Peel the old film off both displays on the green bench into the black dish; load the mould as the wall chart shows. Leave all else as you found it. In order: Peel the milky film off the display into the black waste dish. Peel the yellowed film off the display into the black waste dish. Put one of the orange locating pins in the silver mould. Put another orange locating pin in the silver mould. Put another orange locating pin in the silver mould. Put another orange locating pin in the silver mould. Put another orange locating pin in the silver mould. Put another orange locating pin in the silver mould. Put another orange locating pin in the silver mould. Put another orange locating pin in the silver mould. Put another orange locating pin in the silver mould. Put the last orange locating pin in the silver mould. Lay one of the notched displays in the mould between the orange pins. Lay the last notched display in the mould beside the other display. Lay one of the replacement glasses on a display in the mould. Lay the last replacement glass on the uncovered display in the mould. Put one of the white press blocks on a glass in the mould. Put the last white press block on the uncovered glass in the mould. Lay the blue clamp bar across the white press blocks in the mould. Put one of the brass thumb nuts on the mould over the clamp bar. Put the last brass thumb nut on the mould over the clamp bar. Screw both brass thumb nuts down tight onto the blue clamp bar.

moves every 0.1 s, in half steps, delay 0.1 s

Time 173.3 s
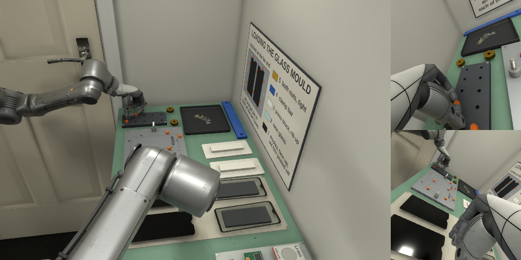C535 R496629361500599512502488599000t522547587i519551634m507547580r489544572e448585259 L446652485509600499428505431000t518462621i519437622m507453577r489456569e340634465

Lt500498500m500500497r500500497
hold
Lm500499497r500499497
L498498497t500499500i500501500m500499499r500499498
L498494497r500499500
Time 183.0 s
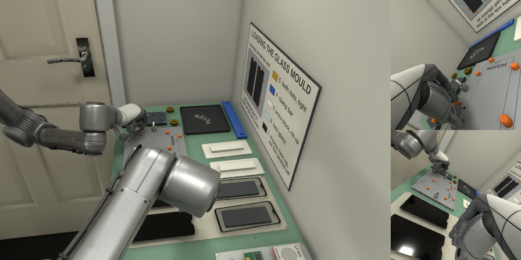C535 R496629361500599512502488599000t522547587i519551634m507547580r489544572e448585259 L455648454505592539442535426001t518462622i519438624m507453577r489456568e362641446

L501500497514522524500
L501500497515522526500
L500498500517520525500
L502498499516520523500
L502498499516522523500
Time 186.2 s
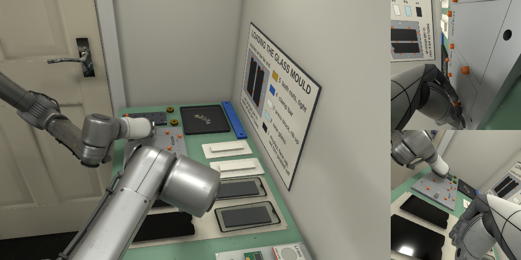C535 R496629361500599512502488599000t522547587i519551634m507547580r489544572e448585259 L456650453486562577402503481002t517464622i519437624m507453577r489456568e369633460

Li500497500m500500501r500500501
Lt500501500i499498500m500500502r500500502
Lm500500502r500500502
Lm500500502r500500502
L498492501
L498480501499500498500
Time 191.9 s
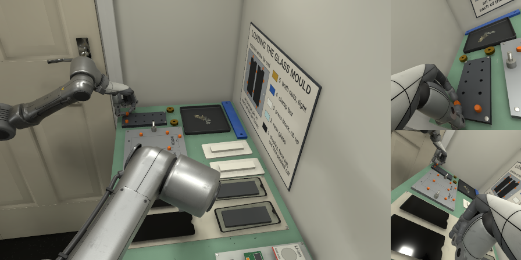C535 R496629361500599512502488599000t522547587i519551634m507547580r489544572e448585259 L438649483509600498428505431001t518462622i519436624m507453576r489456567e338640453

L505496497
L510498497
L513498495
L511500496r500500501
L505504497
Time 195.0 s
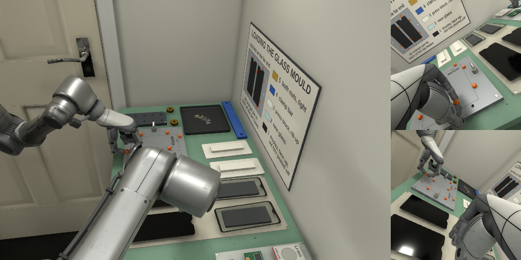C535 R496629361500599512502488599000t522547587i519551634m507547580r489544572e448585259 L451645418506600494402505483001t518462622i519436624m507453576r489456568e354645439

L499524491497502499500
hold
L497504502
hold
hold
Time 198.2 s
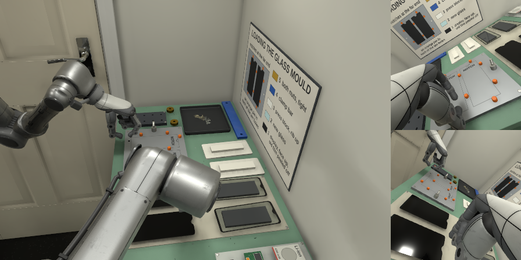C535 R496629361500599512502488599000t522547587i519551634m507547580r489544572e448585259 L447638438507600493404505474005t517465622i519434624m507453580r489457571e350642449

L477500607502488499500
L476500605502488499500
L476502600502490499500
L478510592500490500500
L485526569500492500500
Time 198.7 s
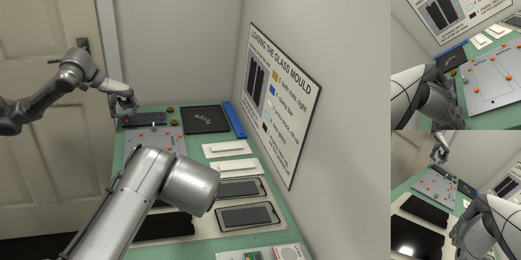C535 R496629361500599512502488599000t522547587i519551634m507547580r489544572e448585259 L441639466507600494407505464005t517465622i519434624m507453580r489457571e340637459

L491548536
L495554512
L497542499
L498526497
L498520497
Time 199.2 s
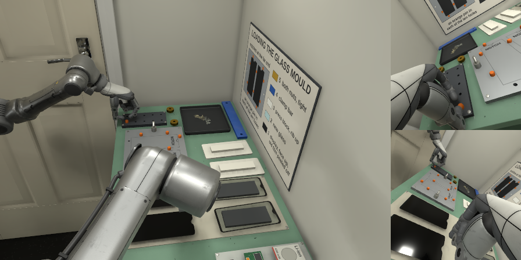C535 R496629361500599512502488599000t522547587i519551634m507547580r489544572e448585259 L440650473507600494408505462005t517465622i519434624m507453580r489457571e334638456

L499514498
hold
hold
hold
Lt500497500i500503500
Lt500496500i500505500
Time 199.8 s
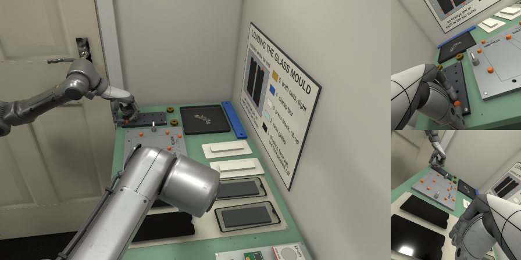C535 R496629361500599512502488599000t522547587i519551634m507547580r489544572e448585259 L440652473508600495408505462005t517465622i519434624m507453580r489457571e333639455

hold
Lt500501501i501504501
Lt500499499i500501499
L497504499501500502500t500497499i500502498m500500497r500500497
Lt500496499
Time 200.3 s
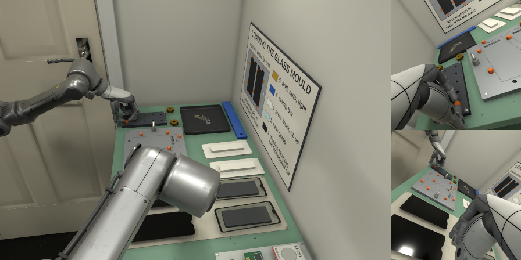C535 R496629361500599512502488599000t522547587i519551634m507547580r489544572e448585259 L440652473508600495408505462001t518463622i519438623m507453580r489457571e334639455

Li500503500m500500496r500500497
Lm500500497r500500497
Lm500500497r500500497
Lm500500497r500499497
L496500498i500502500
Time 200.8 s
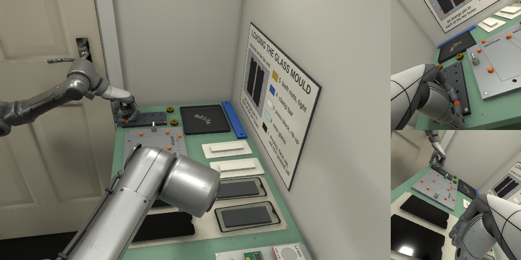C535 R496629361500599512502488599000t522547587i519551634m507547580r489544572e448585259 L440652474507600495408505462000t518462622i519438623m507453574r489456565e334639455

L496496498t500498500i500501500
L499492498m499500500r500500501
L499490498m499500501
L499490498m500500502r500500502
Li500501499
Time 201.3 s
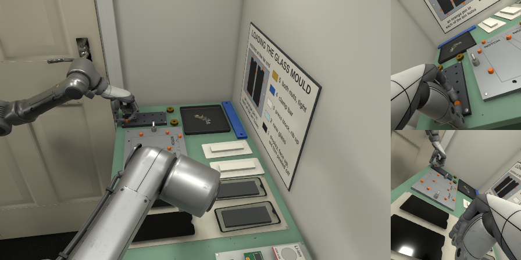C535 R496629361500599512502488599000t522547587i519551634m507547580r489544572e448585259 L440650473507600495408505462001t518462622i519437624m507453573r489456565e334638456

Lm500500502
Lr500500501
Lt500499500
L497496499
L497492499m500500501r500500501
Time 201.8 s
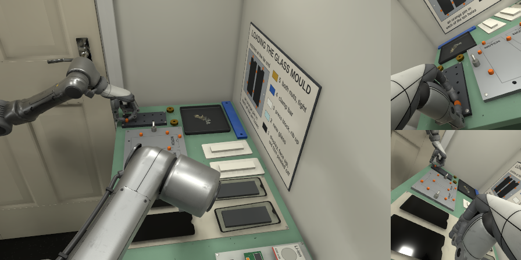C535 R496629361500599512502488599000t522547587i519551634m507547580r489544572e448585259 L440650473507600495408505462001t518462622i519437624m507453575r489456567e334638456

L499490498
L499490498
L500494500
L504496502
L508498505
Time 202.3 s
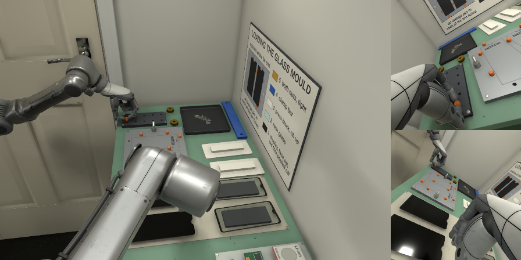C535 R496629361500599512502488599000t522547587i519551634m507547580r489544572e448585259 L440649473507600495408505462001t518462622i519437624m507453576r489456568e335638457

L510500506
L509500504
L505502501
L500504500
L497506499
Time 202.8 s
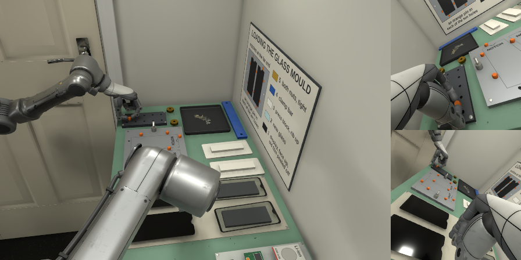C535 R496629361500599512502488599000t522547587i519551634m507547580r489544572e448585259 L442649475507600495408505462001t518462622i519437624m507453576r489456568e337638457

L497504499
L499504498
L499504498
hold
hold
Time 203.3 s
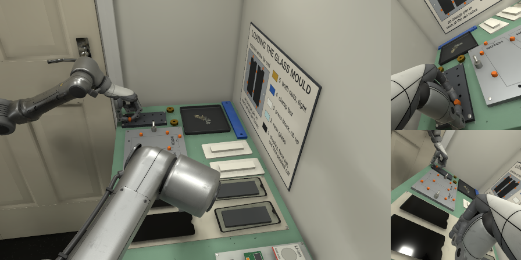C535 R496629361500599512502488599000t522547587i519551634m507547580r489544572e448585259 L442651475507600495408505462001t518462622i519437623m507453576r489456568e336638457

hold
L500488500
L499478498
L501468486500502500500
L503466466500504500500
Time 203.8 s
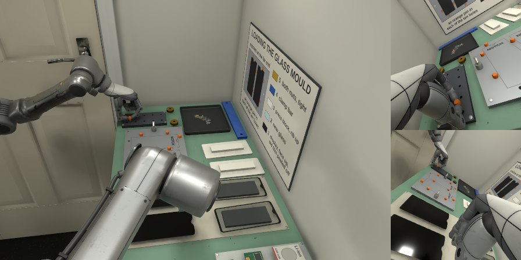C535 R496629361500599512502488599000t522547587i519551634m507547580r489544572e448585259 L442648474507600495408505462001t518462622i519437623m507453576r489456568e338638458

L509474437500506500500
L514488413500506500500
L515498400500506500500
L515500403500506500500
L511510424
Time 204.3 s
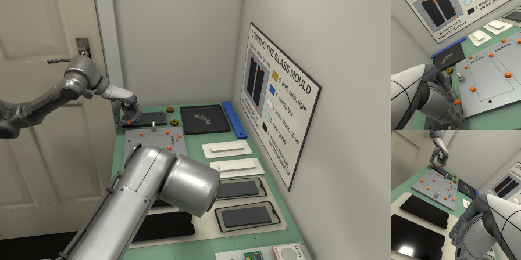C535 R496629361500599512502488599000t522547587i519551634m507547580r489544572e448585259 L446644455507600495406505467001t518462622i519437623m507453576r489456568e344642451

L504520449
L502524476499502498500
L499522494
L497514499
hold
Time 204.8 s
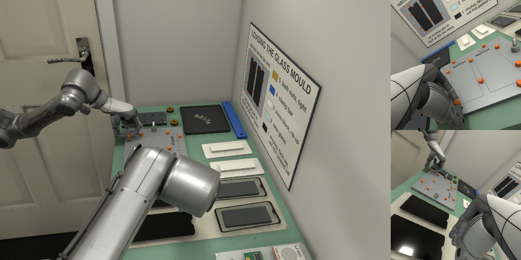C535 R496629361500599512502488599000t522547587i519551634m507547580r489544572e448585259 L447649446507600495405505468001t518462622i519437623m507453576r489456568e343643446

hold
hold
L498500501
L498502504
L498504504
L497504502
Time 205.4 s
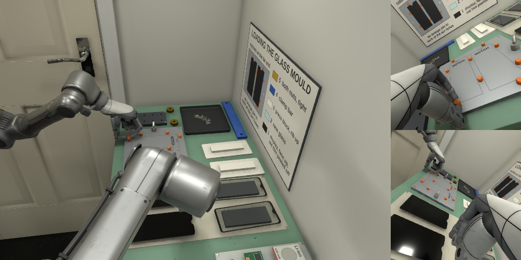C535 R496629361500599512502488599000t522547587i519551634m507547580r489544572e448585259 L447650446508600495405506468001t518462622i519437623m507453576r489456568e342643446

L497506499
L497506499
hold
hold
hold
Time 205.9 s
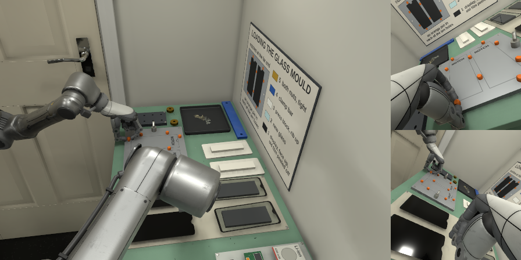C535 R496629361500599512502488599000t522547587i519551634m507547580r489544572e448585259 L447651446508600495405506468001t518462622i519437623m507453576r489456568e341643445

Li500501500
Lt500499500i500501500
Lt500501500i500499500
hold
Lt500502500i500499500
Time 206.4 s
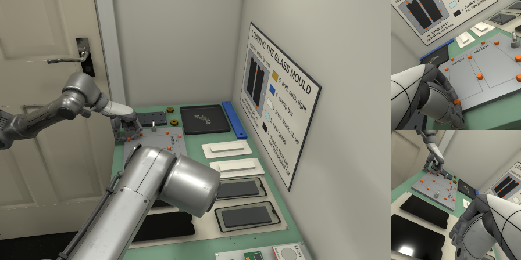C535 R496629361500599512502488599000t522547587i519551634m507547580r489544572e448585259 L447651446508600495405506468002t517463622i519436624m507453576r489456568e341643445

Lt500502500i500498500
Lt500502500
Lt500502500
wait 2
L499490498
L499476498
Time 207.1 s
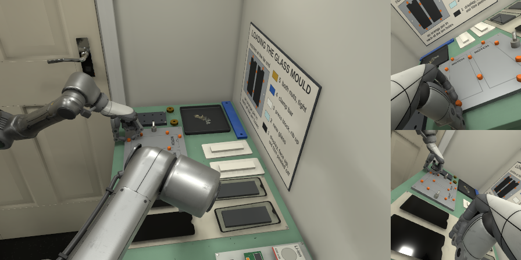C535 R496629361500599512502488599000t522547587i519551634m507547580r489544572e448585259 L447651446507600495405505468005t517465622i519434624m507453576r489456568e342643445

L500454500501494502500m500500501r500500501
L501428502500488504500m500500502r500501502
L520422507500482504500m500500502r500501503
L553434515502478503500t500499500m500500502
L583456526503476505500m500500502
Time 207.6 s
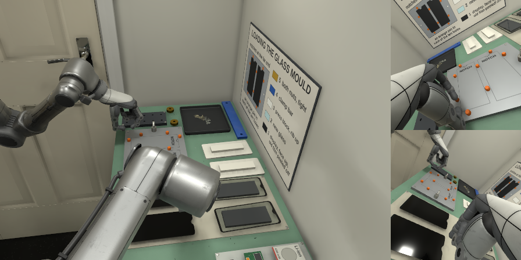C535 R496629361500599512502488599000t522547587i519551634m507547580r489544572e448585259 L450637447506600496409504459006t517466622i519434624m507453578r489457570e359642447

L597474531503476505500
L603486532502476503500
L604488534502478503500
L603490532502480503500e595456504
L600490531504478502500e589452505
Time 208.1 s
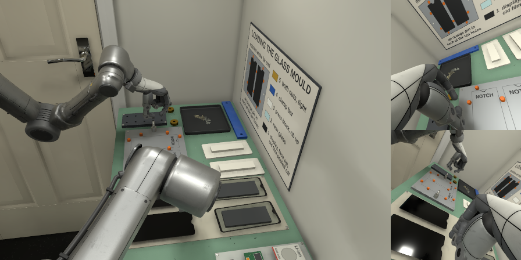C535 R496629361500599512502488599000t522547587i519551634m507547580r489544572e448585258 L476632455501600498419500441005t517465622i519434624m507454580r489457571e387633447

L585490529503482501500
L561492520502488499500
L532496511502492499500
hold
L501498502
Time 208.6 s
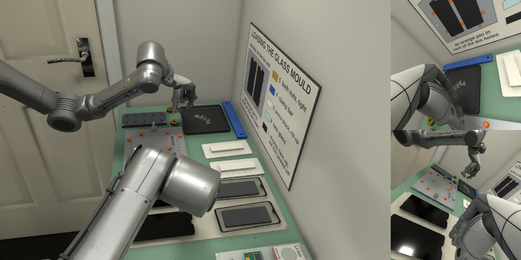C535 R496629361500599512502488599000t522547587i519551634m507547580r489544572e447585258 L493630461499600499427499431005t517465622i519434624m507454580r489457571e399626447

hold
hold
L497500499
hold
L497500499
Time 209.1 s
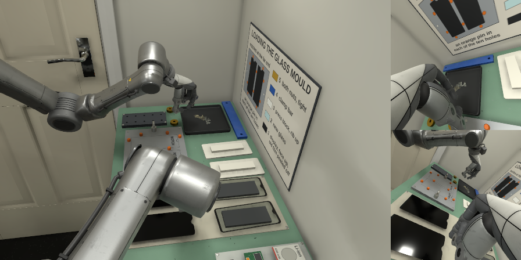C535 R496629361500599512502488599000t522547587i519551634m507547580r489544572e447585258 L493630461500600499427500431005t517465622i519434624m507454580r489457571e399626447

L497500499
hold
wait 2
Rt499501508i499510503m500500504
Rt496492531i499529505m499505523
Rt490467545i501548502m499530546
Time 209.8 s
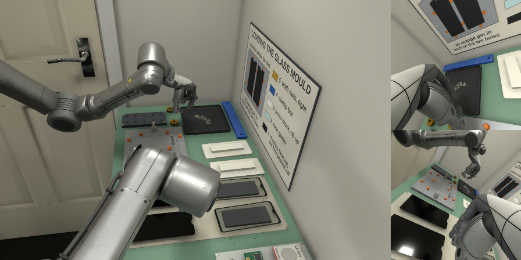C535 R496629361500599512502488599000t522548589i519553635m507547581r489544572e448585258 L493631461500600499427500431005t517465622i519434624m507454580r489457571e399626447

Rt488448535i504545499m500557546
Rt491455515i505529497m501556527
Rt496473501i503519496m502536508
Rt498489498i504509497m501515500
Rm500505500
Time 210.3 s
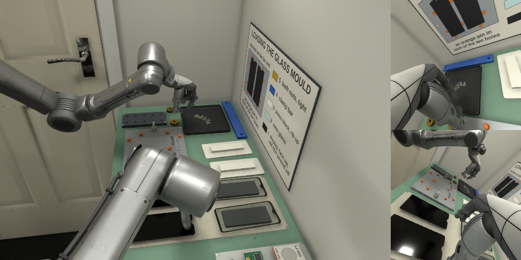C535 R496629361500599512502488599101t509493634i523610636m507610636r489544572e448585258 L493631461500600499427500431005t517465622i519434624m507454580r489457571e399626447

hold
B506505500
B517513500
B529522500
B538529500
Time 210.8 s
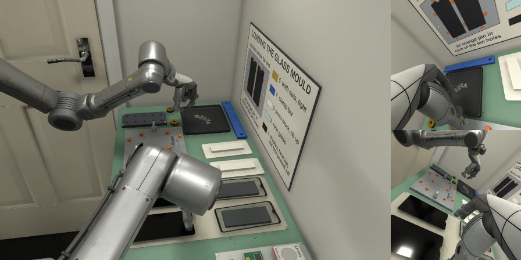C535 R499628364501599513502487599104t509489633i525608636m507613635r489544572e453585264 L496629464501600500427500431005t517465622i519434624m507454580r489457571e405626453

B543534500
B544535499
B541532499
B534526500
B524519500
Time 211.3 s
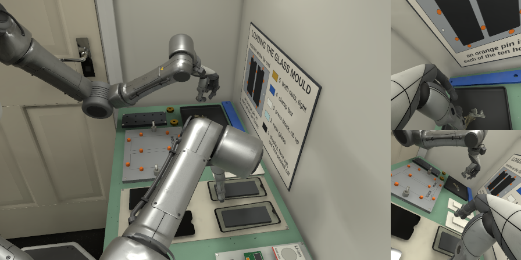C535 R519629386500599512503488599104t509489633i525608636m507613635r489544572e472585284 L516631485500600499427499431005t517465622i519434624m507454580r489457571e423626472

B513510500
hold
hold
hold
hold
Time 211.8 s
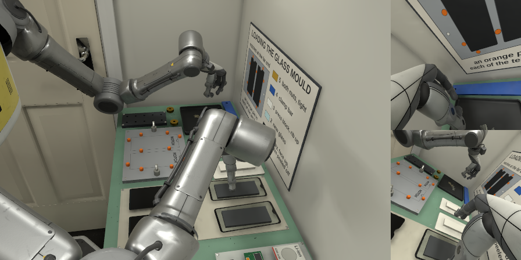C535 R523629389500599512503488599104t509489633i525608636m507613635r489544572e474585286 L520630489500600499427500431005t517465622i519434624m507454580r489457571e426626475

hold
hold
hold
hold
hold
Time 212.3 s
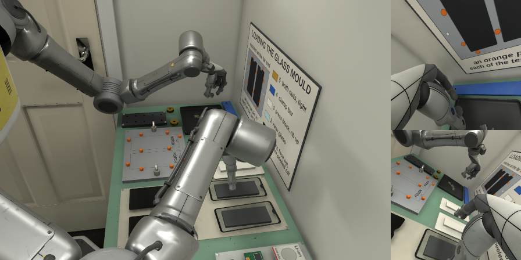C535 R523629389500599512503488599104t509489633i525608636m507613635r489544572e474585287 L520631489500600499427500431005t517465622i519434624m507454580r489457571e426626475

hold
R483502499498498501500t501505501i500503499m500498500
R463504496497496499500t501508501i500499499m500494500
R434510495495494499500t502510501i500496499m500491500
R410514493493490500500t502510500i500494499m500490500
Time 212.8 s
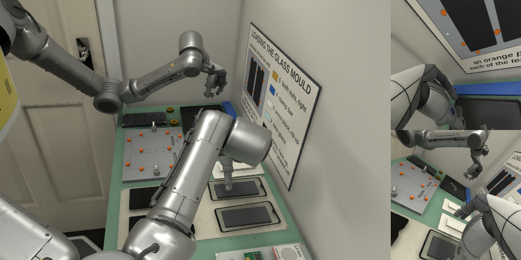C535 R518630389500599511501489599094t510496634i525605637m506608635r489544572e473586284 L520631489500600499427500431005t517465622i519434624m507454580r489457571e426626475

R397516491491488501500t502510500m500489500
R393518491491488501500t502510500i501495499m500489500
R391520492491488501500t501504500i501493500m500495500
R393522491491488501500t501503500i500496500m500496500
R402528491491490501500i500496500m500497500
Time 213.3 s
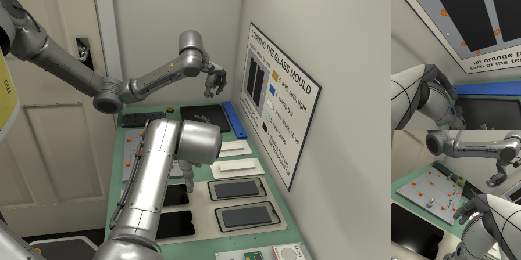C535 R491635387500600503491497600069t512509634i526595636m506594635r489544572e467591277 L520631489500600499427500431005t517465622i519434624m507454580r489457571e426626475

R417534493493490500500i499500500m500499500
R449538496t500511499i500495500m500494499r500500498
R478536499t500501500i500498500m500499500r500499500
R495522499t500504500i500497500m500497500r500499500
Rt499495500i500500499m500502500r500500501
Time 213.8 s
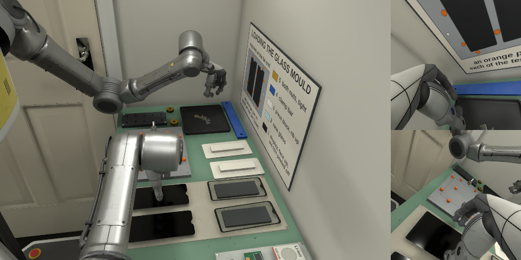C535 R477644385500600499485501599059t513515634i526591636m506590635r489543571e463596276 L520631489500600499427500431005t517465622i519434624m507454580r489457571e426626475

hold
R498498501i500501500
hold
hold
R497508499
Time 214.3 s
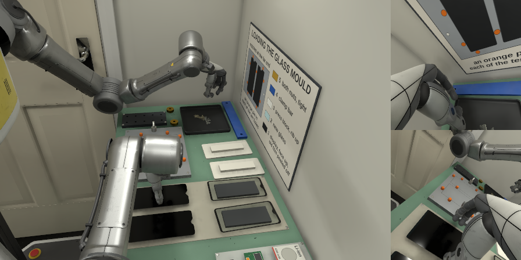C535 R477645385500600499485501599064t512511634i525592635m506591635r489543572e463596276 L520631489500600499427500431005t517465622i519434624m507454580r489457571e426626475

R497518499
R497518499
R498512501
R498508501
R498508501
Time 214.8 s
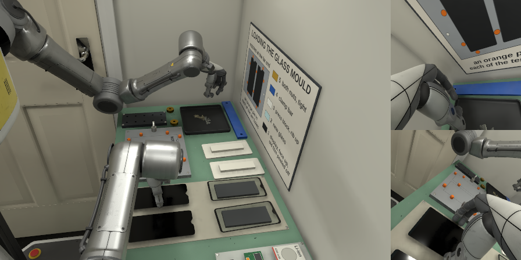C535 R477649385500600499485501599064t512511634i525592635m506591635r489543572e462598277 L520631489500600499427500431005t517465622i519434624m507454580r489457571e426626475

hold
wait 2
Rt501504500i500496500m500497500
Rt501506500i500493500m500493500
Ri500490500m500490500
Rt501505500i500501500m500501500
